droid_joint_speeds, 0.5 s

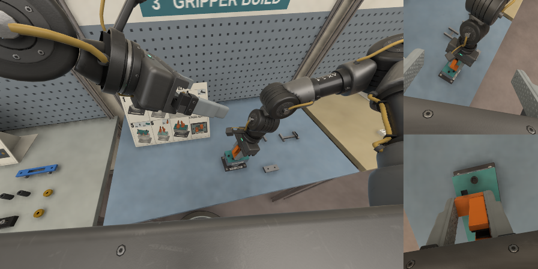R joints 102 34 -121 128 -51 -5 -99, 398 -172 978, -3 23 -97, 99 14 0, 33. L joints 138 29 -87 144 -41 -5 -13, 335 -17 1344, 32 -74 -59, -88 -47 12, 110. Torso joints 819. Base. Camera 123 -5 1506, 59 -4 -80, -6 -100 0

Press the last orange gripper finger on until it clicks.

[-0.05, 0.00, -0.01, -0.02, 0.01, -0.04, -0.03, 1.00, 0.00, 0.00, 0.00, 0.00, 0.00, 0.00, 0.00, 0.00, 0.000, 0.000, 0.000, 0.000]
